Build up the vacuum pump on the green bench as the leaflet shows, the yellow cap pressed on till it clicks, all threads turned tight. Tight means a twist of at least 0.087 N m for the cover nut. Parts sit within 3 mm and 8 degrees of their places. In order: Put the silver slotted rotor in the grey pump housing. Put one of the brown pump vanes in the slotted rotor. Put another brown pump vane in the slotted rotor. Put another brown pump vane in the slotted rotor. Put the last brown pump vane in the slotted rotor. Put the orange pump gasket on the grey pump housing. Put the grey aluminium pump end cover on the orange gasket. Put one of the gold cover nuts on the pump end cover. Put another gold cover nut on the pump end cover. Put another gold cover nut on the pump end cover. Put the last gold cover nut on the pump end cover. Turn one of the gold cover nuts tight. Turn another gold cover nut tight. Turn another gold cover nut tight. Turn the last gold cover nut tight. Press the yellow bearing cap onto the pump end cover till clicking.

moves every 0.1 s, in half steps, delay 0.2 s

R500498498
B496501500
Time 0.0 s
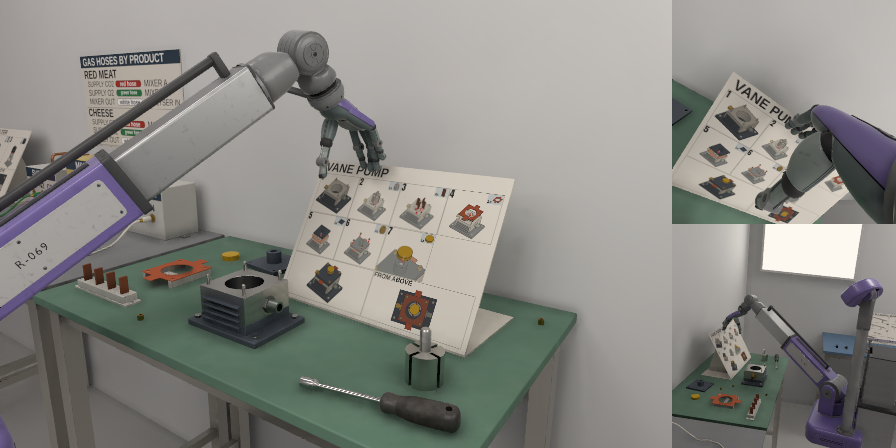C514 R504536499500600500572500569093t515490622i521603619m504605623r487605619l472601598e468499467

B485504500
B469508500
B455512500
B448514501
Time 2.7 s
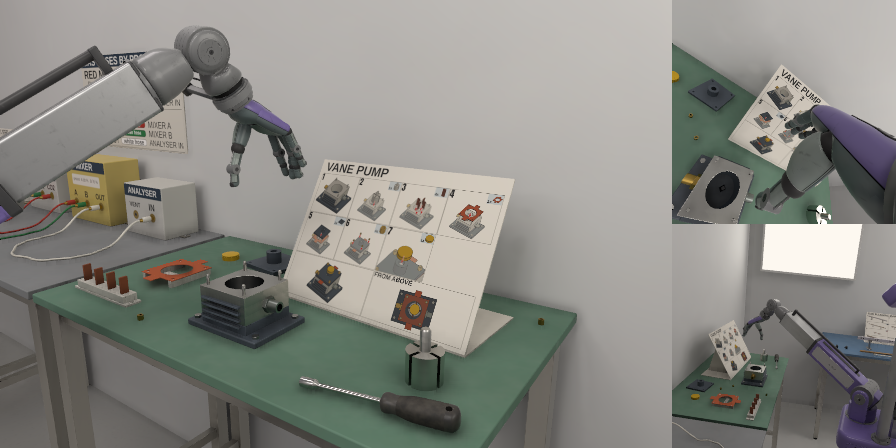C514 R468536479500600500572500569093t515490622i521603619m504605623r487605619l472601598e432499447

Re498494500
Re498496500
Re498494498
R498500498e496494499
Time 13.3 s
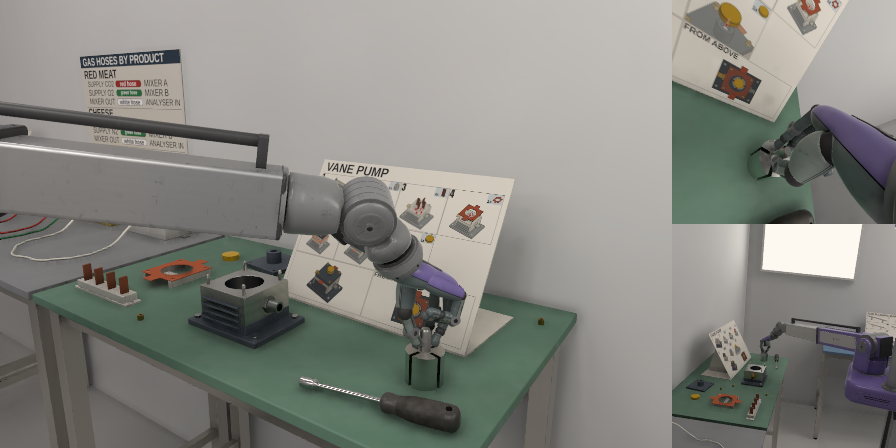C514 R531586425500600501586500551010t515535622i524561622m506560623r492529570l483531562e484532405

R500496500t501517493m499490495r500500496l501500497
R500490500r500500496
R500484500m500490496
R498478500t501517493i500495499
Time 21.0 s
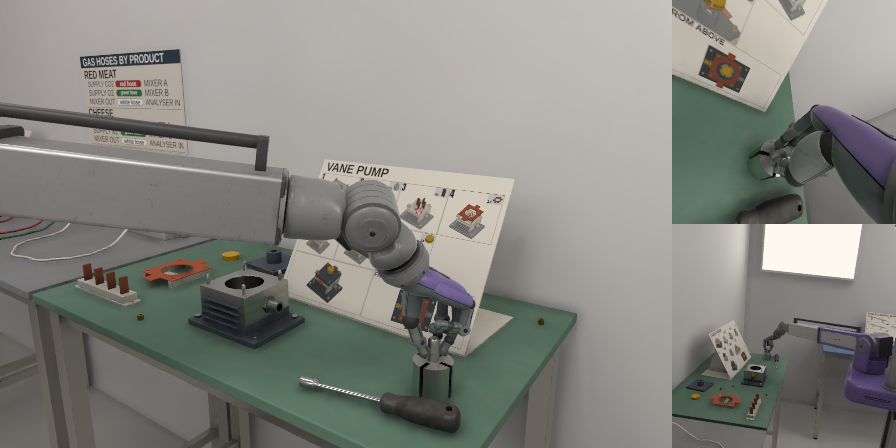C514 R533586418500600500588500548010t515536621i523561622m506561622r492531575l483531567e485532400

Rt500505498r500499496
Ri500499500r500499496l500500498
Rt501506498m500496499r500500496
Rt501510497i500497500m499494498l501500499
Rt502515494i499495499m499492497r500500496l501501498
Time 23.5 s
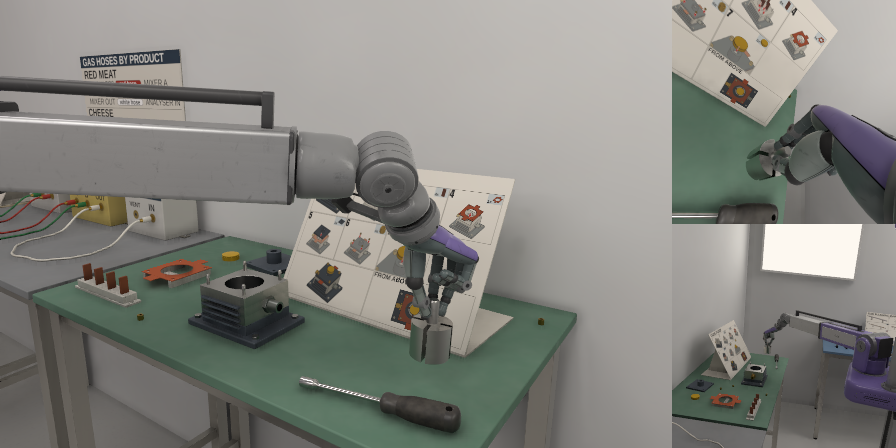C514 R532571419500600500573500569007t516537622i523558622m508561624r492529564l483531557e488520396

R425466553500502500500
R423474556500506500500
R423474556498508498500
R425476555498508498500t500522489m503483492
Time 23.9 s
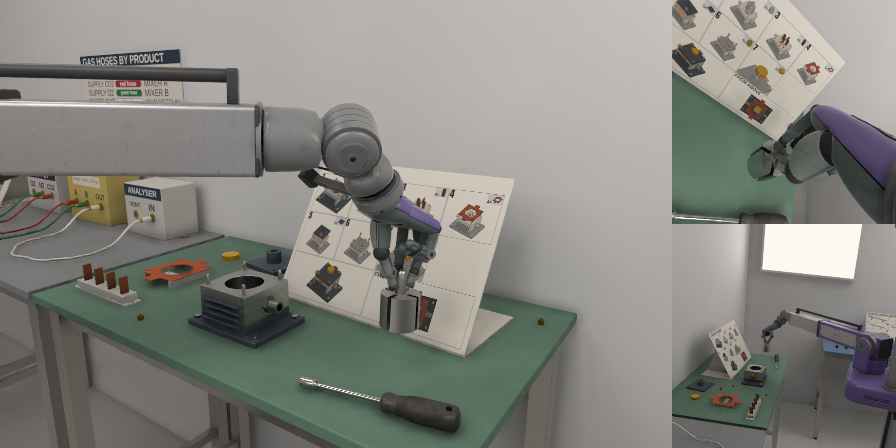C514 R519564428501600500570499572004t516539621i524557621m503560623r492529564l483531557e479514402

R425474555500508498500
R425476555500508498500
R425474555500508498500i498494498m497483491
R425476555500506498500i498496499
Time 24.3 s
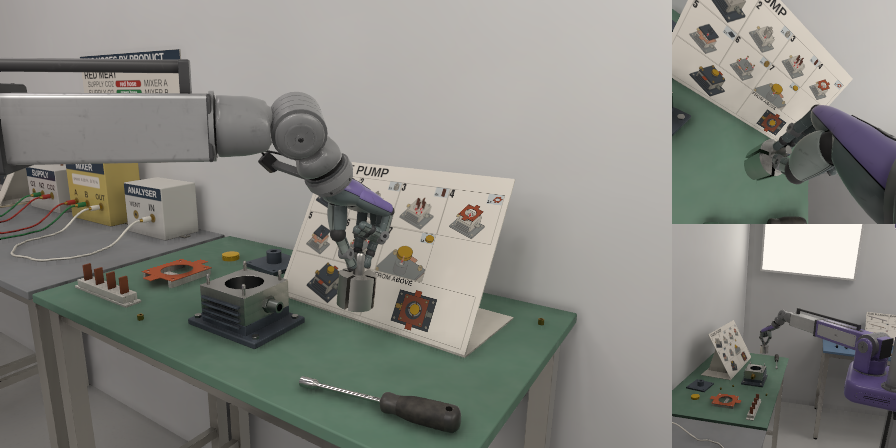C514 R505561439502600499573499568005t515538622i524555621m509562624r492529564l483531557e463511412

R425476553500506500500m496479489
R425476553500508500500
R423474556500508498500t502525488i498493497m500478489
R423474556500508498500
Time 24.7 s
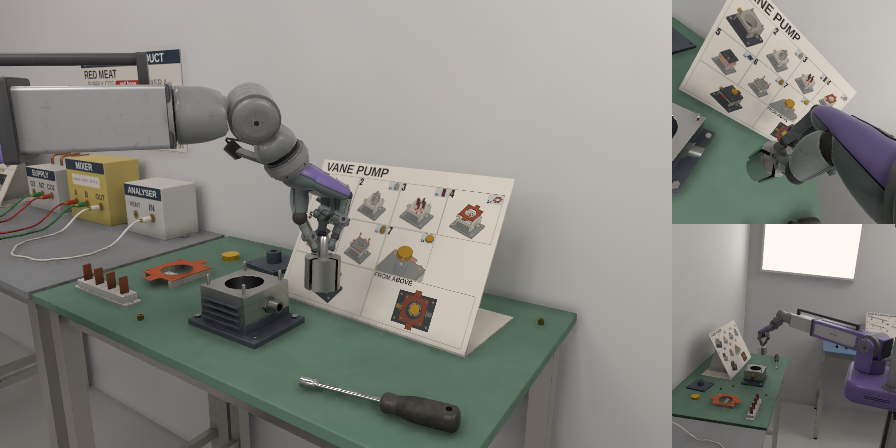C514 R492557450503600498577499564005t515539622i523556621m506562624r492529564l483531557e448508422

R423474556500508498500
R425476553500508500500
R425478553500506498500
R425484553500506498500
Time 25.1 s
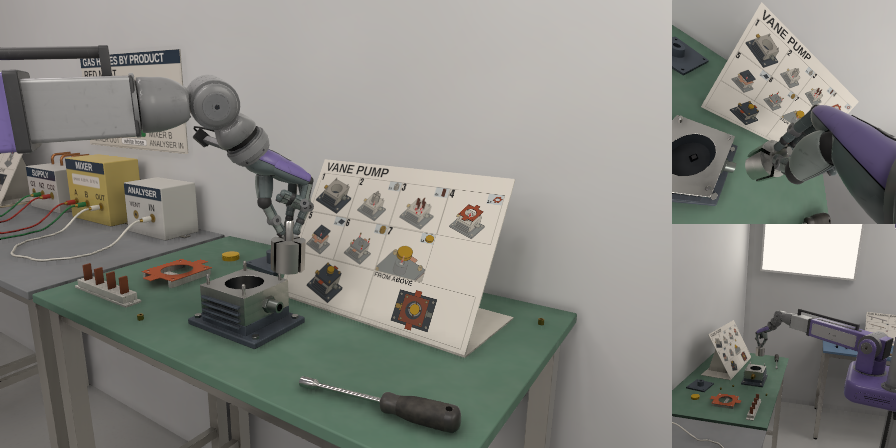C514 R478554461505600498580498560005t515539622i523556621m505561624r492529564l483531557e434505431

R427494553500508498500
R436518546i499494499
R451542535500504500500
R470554518500502500500
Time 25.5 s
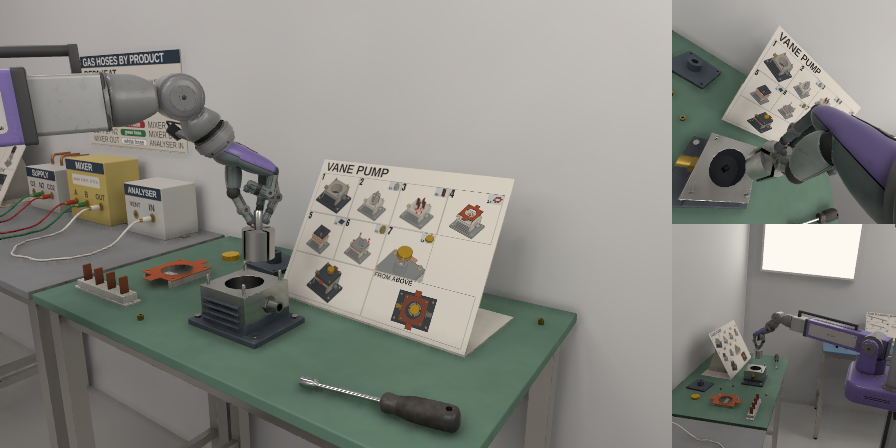C514 R464553471506600497583497556005t515539622i523556621m505561624r492529564l483531557e420504440

R487548508500502500500
R496528501
R498508498
hold
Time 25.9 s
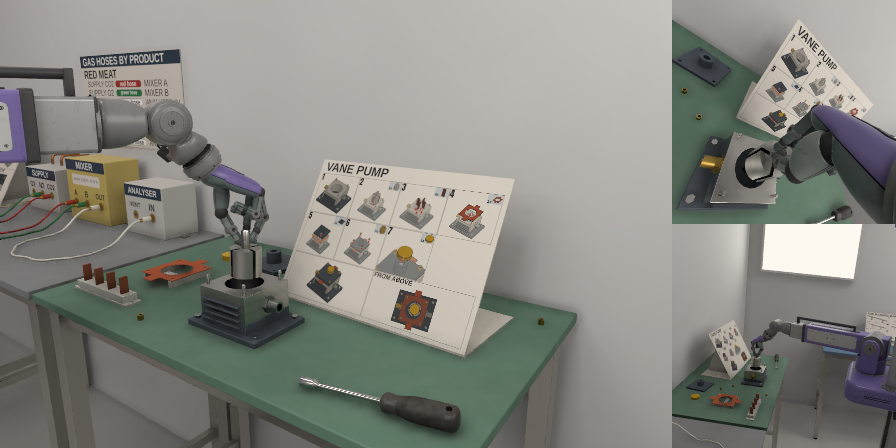C514 R459563475506600496584497554005t515539622i523556621m505561624r492529564l483531557e413512445

Rt500525488m500478488
hold
hold
hold
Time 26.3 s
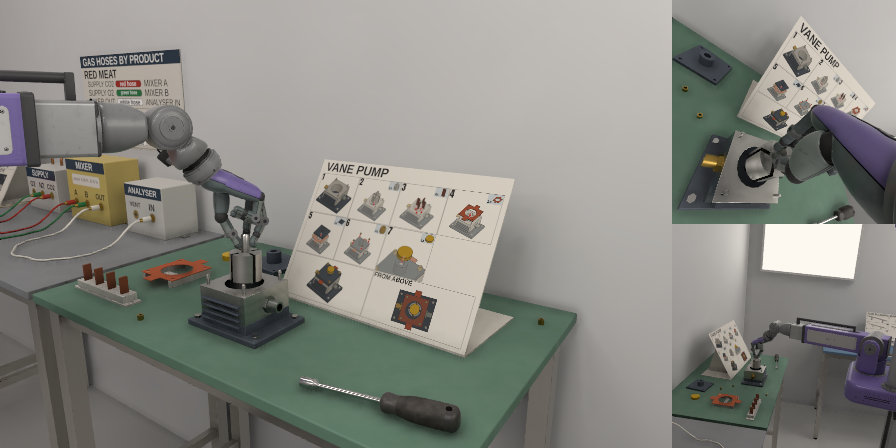C514 R459564475506600496584497554005t515538622i523556621m505561624r492529564l483531557e413513445

R499492496
hold
hold
hold
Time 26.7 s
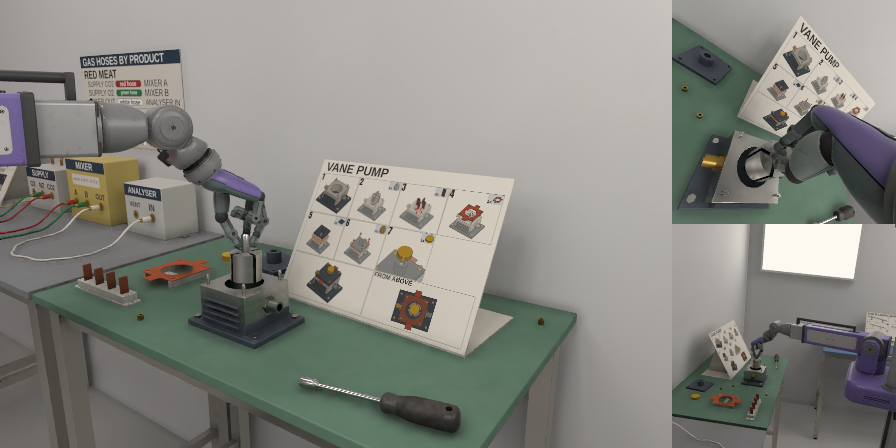C514 R459564475505600496584497554005t515538622i523556621m505561624r492529564l483531557e414513445

R499492496502488500500
R499492496506476499500
R499492496508468497500
R497494496508468497500t499525488
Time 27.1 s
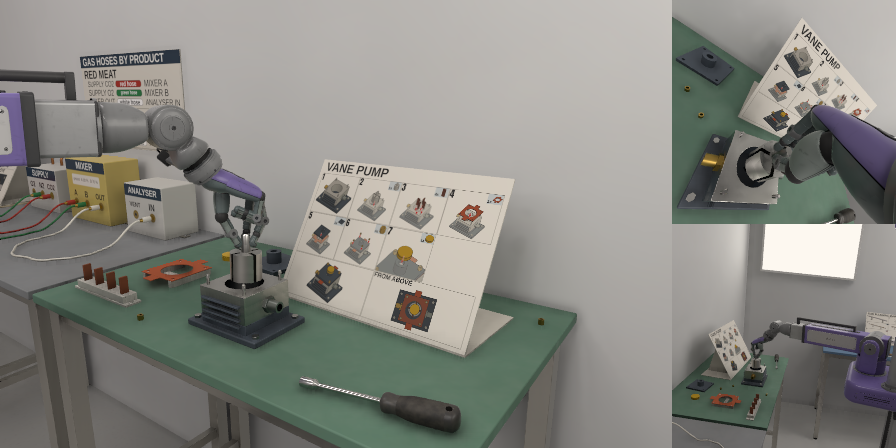C514 R459564475506600497581497558005t515538622i523556621m505561624r492529564l483531557e414513444

hold
R497492496502492500500
hold
Rt500526487i499496498m499477487
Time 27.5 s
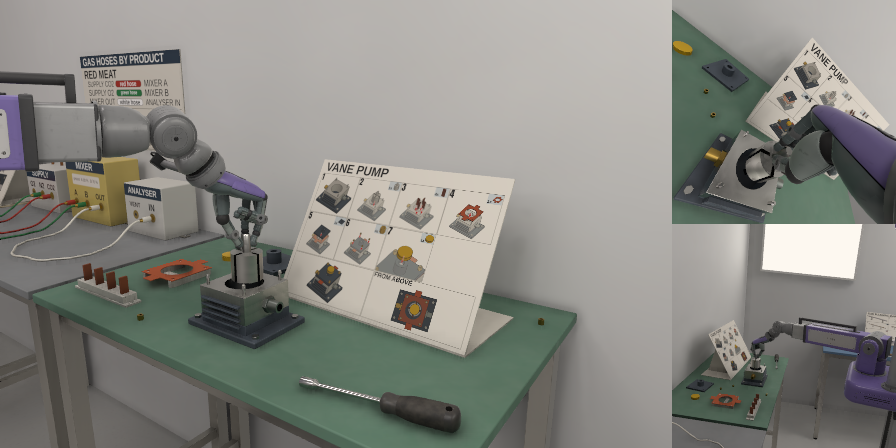C514 R459564475507600502571493570005t515538622i523555621m505561624r492529564l483531557e416514439

hold
R498496498
R498502498500502500500m498479489
R498514500500504500500
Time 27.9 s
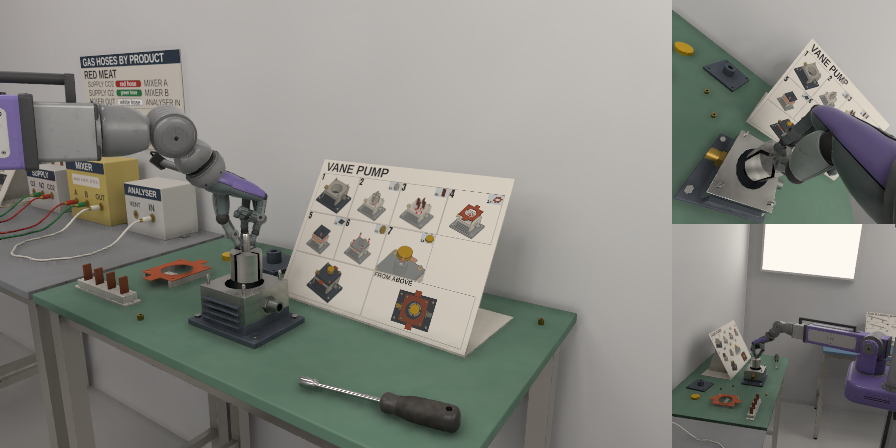C514 R459563475507600502570494571005t514538622i523555621m508561624r492529564l483531557e416514439

R498532500i500497499m498477488
R498544498i500497499m502475486
R499554496
R506562497t503528486i498492497m500485493
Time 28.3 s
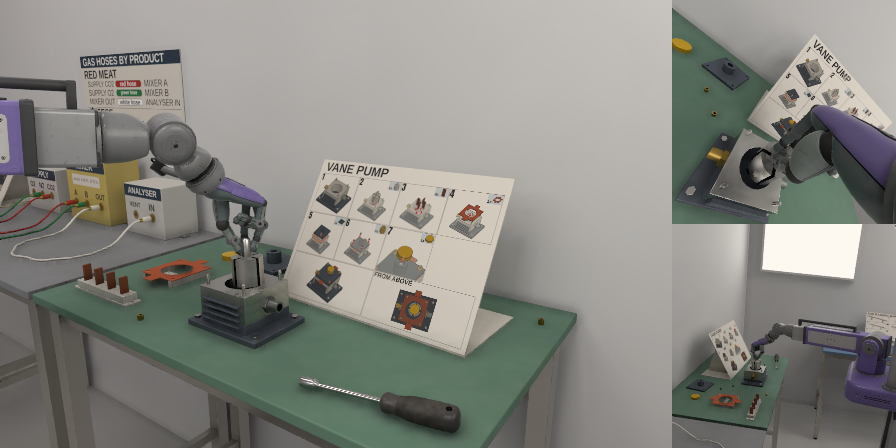C514 R458567475507600502572493570004t515538622i523554621m504560623r492529564l483531557e416516439

R510560497m500489496
R514546496
Rt502524488i496482494
hold
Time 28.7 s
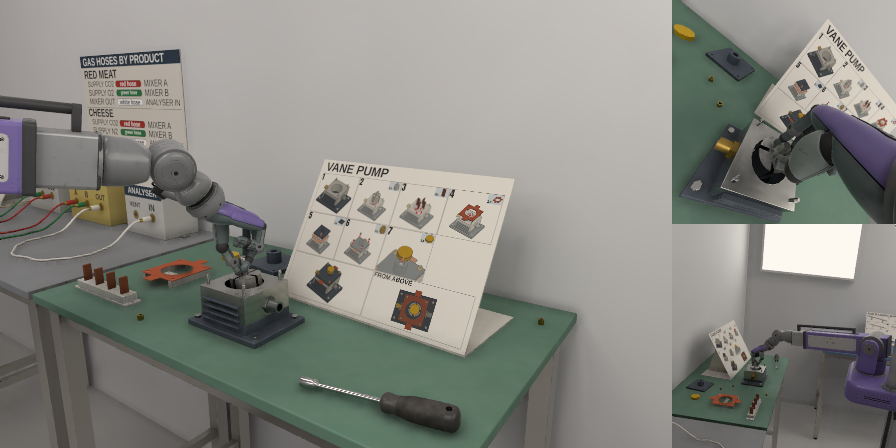C514 R458578475507600502572494570000t517539622i525562623m505546617r492529564l483531557e416524439

hold
R500498498t501513495i498491498m500499500
R500498498500498498500t500501500i500501500m500501500r500500501l500500501
R500496498500496500500t500499500r500500501l500500501
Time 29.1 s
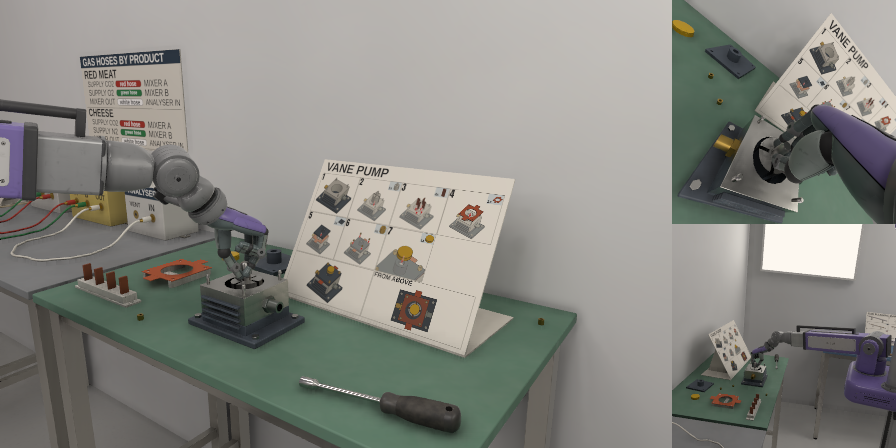C514 R459579475507600502572494569000t517539622i525562623m505545618r492529564l483531557e416526439

R498496500500496500500i500501500r500500499l501500500
Rt500500499m500502500r500500499l500500499
R498498500500498500500t500500499i500501499m500502500
R498498498500498500500t500495499i500507500m500507501r500500501l500500501
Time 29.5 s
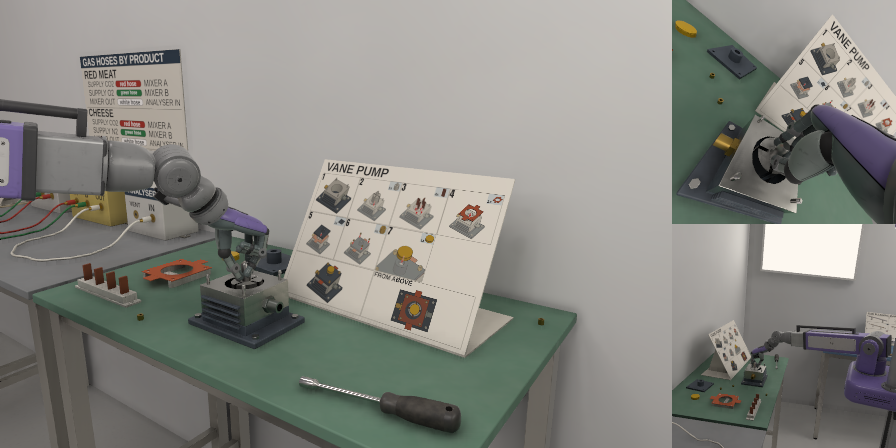C514 R459579475507600502570494571003t517537623i525564623m505546618r493529565l483531557e417526439

R498496498t499489500i500513500m500519504r499501507l500500502
R498484498i499510499m501525505r499501506l500501507
R498470500500502500500t499494500i498504499m502525504r499502509l500500510
R498464500500504500500t499498500i499498500m502519502r500501508l500501510
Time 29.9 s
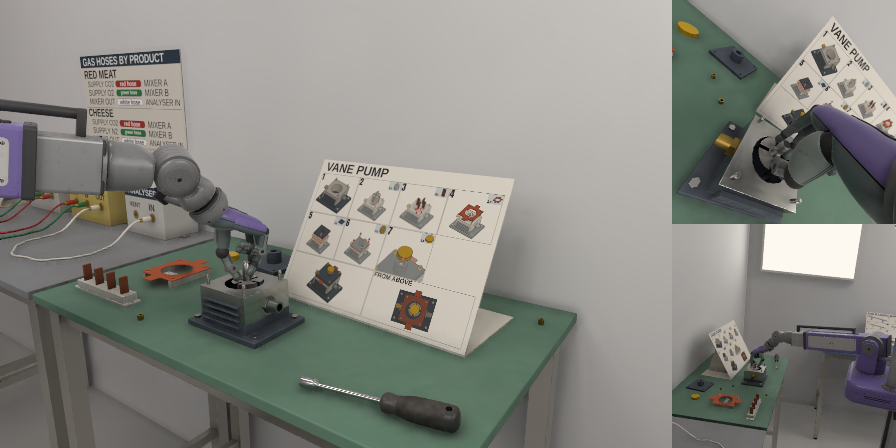C514 R459578475507600502570494571019t516530622i525573623m505556619r492529568l483531558e417526439

R498464498i499497500m501502501r500501503l500500505
R500478498500504500500i500497500m500494500r500501503l500501503
Ri500497500m499491500l500501502
Ri500497500
